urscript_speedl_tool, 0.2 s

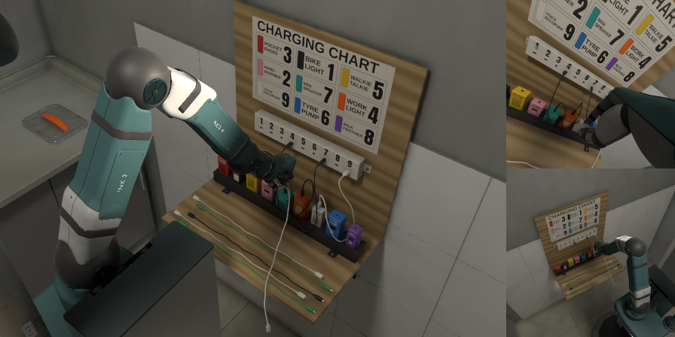R 65 897 926, 3 99 16, 81 -11 58, 1, tips 15 34 124, 16 57 125, 6 45 63. Base. Camera 1989, 0 67 74, 100 0 0

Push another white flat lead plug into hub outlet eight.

speedl(in_tool([-0.011, 0.018, 0.004, -0.04, -0.02, 0.00]), a=5)
rq_move(255)
set_thumb([0.000, 0.000, 0.000])
set_index([0.000, 0.000, 0.000])
set_middle([0.000, 0.000, 0.000])
set_base([0.000, 0.000, 0.00])
